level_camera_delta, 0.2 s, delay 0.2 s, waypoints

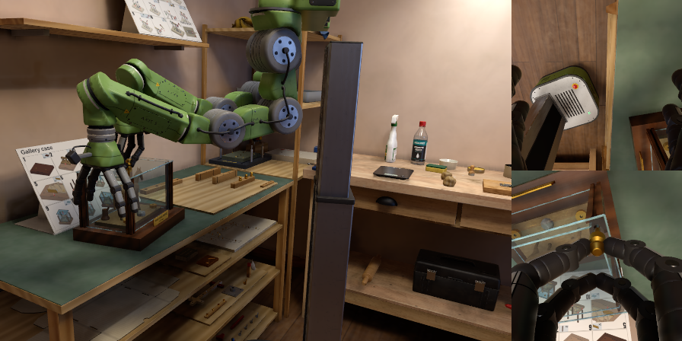R -376 271 1201, -16 98 10, -50 0 -86, 7, tips 18 -11 147, 18 13 146, -18 4 146, -18 -6 146. L -339 311 925, 0 100 0, -87 0 49, 126, tips 18 74 147, 18 -74 147, -18 -74 147, -18 74 147. Base. Camera 1356, 1 23 97, 100 -4 0

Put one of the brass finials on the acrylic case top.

R501510500500500501493t500513494i501482492m500484491r500516492 L500500501500501500500 B500500500
